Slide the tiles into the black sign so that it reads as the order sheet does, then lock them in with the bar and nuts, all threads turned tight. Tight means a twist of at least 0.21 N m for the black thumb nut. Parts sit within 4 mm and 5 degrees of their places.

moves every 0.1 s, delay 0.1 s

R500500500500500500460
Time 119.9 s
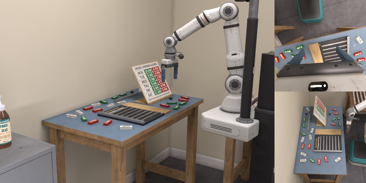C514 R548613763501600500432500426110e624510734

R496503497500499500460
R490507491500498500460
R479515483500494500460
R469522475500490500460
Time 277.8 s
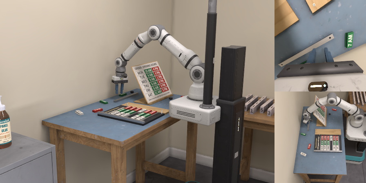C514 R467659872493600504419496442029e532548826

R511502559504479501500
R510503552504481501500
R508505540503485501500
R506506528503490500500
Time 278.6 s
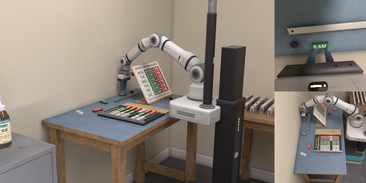C514 R472662901490599507444500417029e535559839

hold
R500499500500500500540
R500499500500500500540
R500499500500500500540
R500500500500500500540
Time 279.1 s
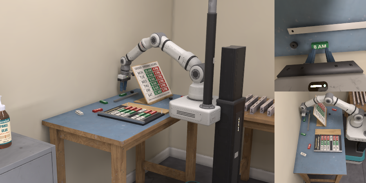C514 R472662901490599507444500417038e535558839

R500500500500500500540
R501500500500500500533
hold
hold
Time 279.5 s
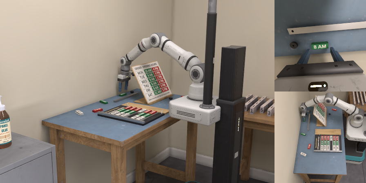C514 R473662901490599507444500417074e535559839

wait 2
R500500499
R500504500
R500508500
R500512501
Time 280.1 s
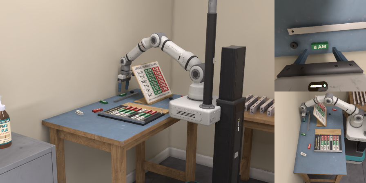C514 R473662901490599507444500417084e535559839

R500514501
R500514500
R500512500
R500510500
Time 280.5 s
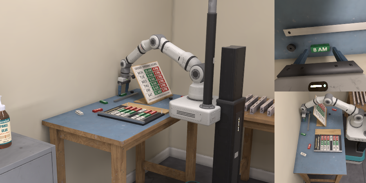C514 R473668901490599507444500417084e534563840

R500507500
hold
hold
hold
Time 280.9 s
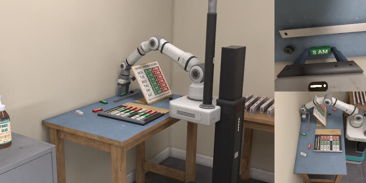C514 R473671901490599507444500417084e533564840

R500500500
R500500500500500500460
R500500500500500500460
R500499500500500500460
R500500500500500500460
R500500500500500500460
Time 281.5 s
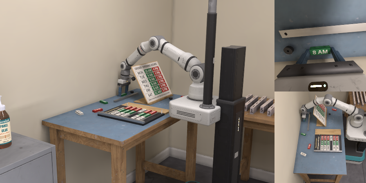C514 R472671901490599507444500417070e533564840

R501500500500500500490
R501498500500500500490
R500489500500500500490
R500478499500499500500
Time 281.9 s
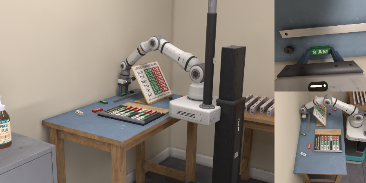C514 R473670901490599507444500417069e534563840

R499463497501492500500
R500453494502483499500
R498446488502474497500
R497447480502467496500
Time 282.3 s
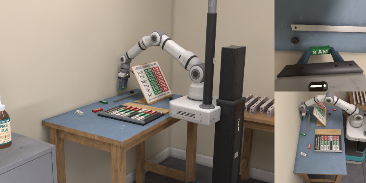C514 R472652899490599507463503407069e537553836

R494452466502463496500
R492461452502460496500
R491476440502459495500
R490491435501458495500
